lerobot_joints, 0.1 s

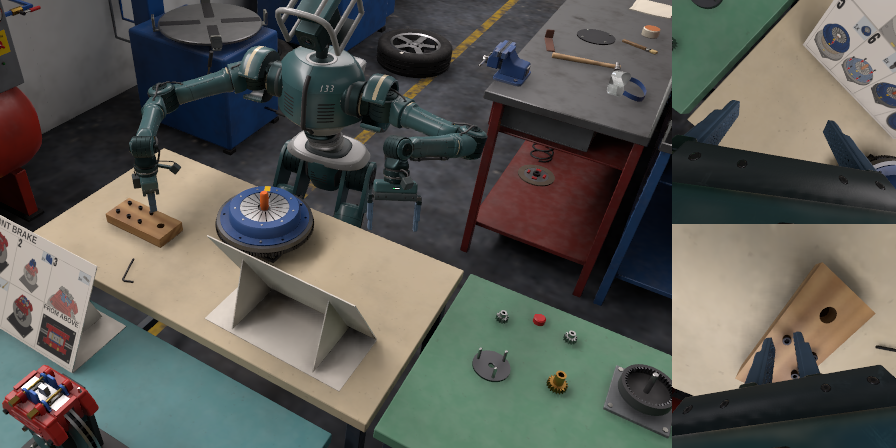R joints 74 50 -74 79 -101 92 -104, 534 -331 71, 0 0 -100, 74 67 0, 25. L joints 87 76 -71 109 -106 91 54, 476 415 218, 38 16 -91, 39 -92 0, 110. Torso joints 399. Base. Camera 1747 733 1277, -72 -27 -63, -39 92 5
{"right_j1.pos": 74.5, "right_j2.pos": 49.8, "right_j3.pos": -74.1, "right_j4.pos": 79.1, "right_j5.pos": -100.6, "right_j6.pos": 91.7, "right_j7.pos": -104.3, "right_grip.pos": 23, "left_j1.pos": 87.1, "left_j2.pos": 75.6, "left_j3.pos": -71.1, "left_j4.pos": 108.8, "left_j5.pos": -105.7, "left_j6.pos": 91.2, "left_j7.pos": 53.7, "left_grip.pos": 100, "t1.pos": 399.1, "forward.pos": 0.0, "left.pos": 0.0, "turn_left.pos": 0.0}

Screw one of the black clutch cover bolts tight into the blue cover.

{"right_j1.pos": 73.4, "right_j2.pos": 48.9, "right_j3.pos": -74.5, "right_j4.pos": 77.2, "right_j5.pos": -101.2, "right_j6.pos": 90.1, "right_j7.pos": -105.2, "right_grip.pos": 23, "left_j1.pos": 87.2, "left_j2.pos": 75.6, "left_j3.pos": -71.1, "left_j4.pos": 108.9, "left_j5.pos": -105.7, "left_j6.pos": 91.2, "left_j7.pos": 53.8, "left_grip.pos": 100, "t1.pos": 399.1, "forward.pos": 0.0, "left.pos": -0.1, "turn_left.pos": 0.0}
